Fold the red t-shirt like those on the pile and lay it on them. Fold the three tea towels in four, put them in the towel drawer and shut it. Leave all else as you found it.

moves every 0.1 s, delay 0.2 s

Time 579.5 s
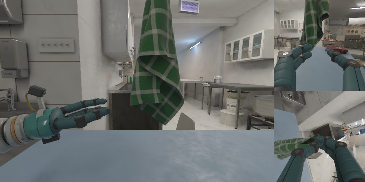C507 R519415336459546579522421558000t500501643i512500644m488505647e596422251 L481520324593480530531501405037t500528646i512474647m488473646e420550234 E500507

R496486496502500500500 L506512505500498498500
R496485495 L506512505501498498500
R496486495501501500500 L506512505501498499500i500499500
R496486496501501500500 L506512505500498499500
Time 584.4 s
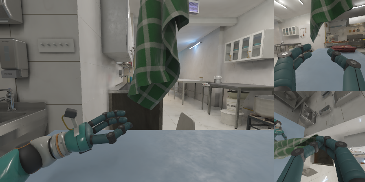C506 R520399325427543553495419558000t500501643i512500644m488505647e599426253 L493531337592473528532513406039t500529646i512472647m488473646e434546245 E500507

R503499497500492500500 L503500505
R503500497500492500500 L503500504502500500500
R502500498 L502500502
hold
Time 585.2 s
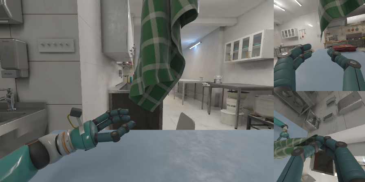C506 R522399323421543544487419557000t500501643i512500644m488505647e598427255 L495531339592472526531517407039t500529646i512472647m488473646e436543249 E500507

L500501500
hold
hold
hold
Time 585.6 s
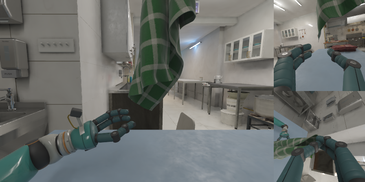C506 R522399323421543544487419557000t500501643i512500644m488505647e598427255 L495531339592472526531517407039t500529646i512472647m488473646e436543249 E500507

hold
hold
hold
hold
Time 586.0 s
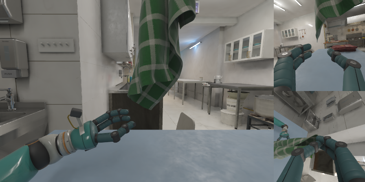C507 R522399323421543544488419557000t500501643i512500644m488505647e598427255 L495531339592472526531517407039t500529646i512472647m488473646e436543249 E500507

hold
hold
hold
hold
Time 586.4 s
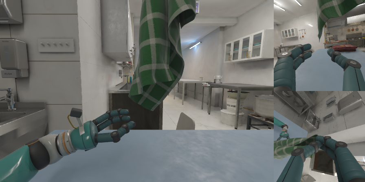C506 R522399323421543544488419557000t500501643i512500644m488505647e598427255 L495531339592472526531517407039t500529646i512472647m488473646e436543249 E500507

hold
L507497502i500501500
L514495503
L516493503
L515493503t500498500
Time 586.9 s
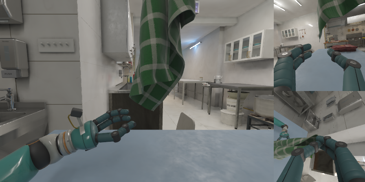C506 R522399323421543544487419557000t500501643i512500644m488505647e598427255 L496531339592472526532517407039t500529646i512472647m488473646e437543249 E500507

L515493503t500499500i500501500m500501500
L516494502t500499500m500501500
L515494503
L515493503t500499500
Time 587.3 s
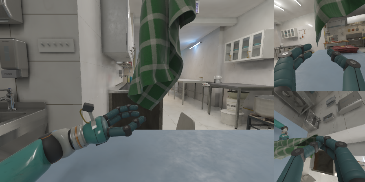C506 R522399323421543544487419557000t500501643i512500644m488505647e598427255 L503528341592472526531517407038t500527646i512473647m488473646e440542251 E500507

L513494502t500495499i500503500m500502500
L511495502t500498500m500503500
L510495502t500495499i500503500
L510494502t500499500m500502500
